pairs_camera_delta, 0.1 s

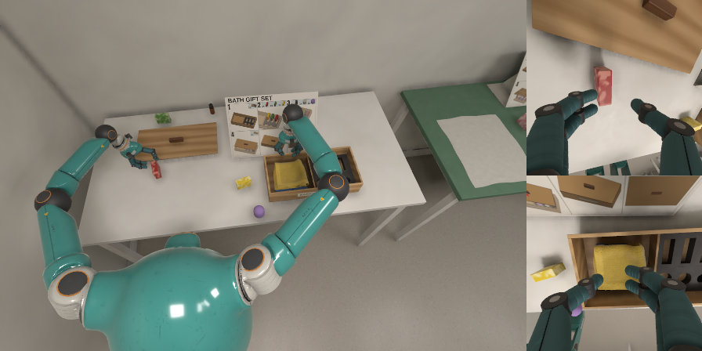R 106 -98 1127, 1 50 87, 99 -11 5, 30, tips 0 -24 145, 12 23 147, -12 23 147. L -514 -64 1197, 33 39 86, 89 -42 -16, 46, tips 0 32 145, 12 -31 146, -12 -31 147. Base. Camera 1101, -2 -50 -86

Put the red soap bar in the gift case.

R: position x=+0 y=+0 z=+0 grip=+1 thumb thumb_x=+0 thumb_y=+0 thumb_z=+0 index index_x=+0 index_y=+0 index_z=+0 middle middle_x=+0 middle_y=+0 middle_z=+0 | L: position x=+0 y=+2 z=+3 rotation rx=+0.0 ry=-0.3 rz=-0.4 grip=+1 thumb thumb_x=+0 thumb_y=+0 thumb_z=+0 index index_x=+0 index_y=+0 index_z=+0 middle middle_x=+0 middle_y=+0 middle_z=+0
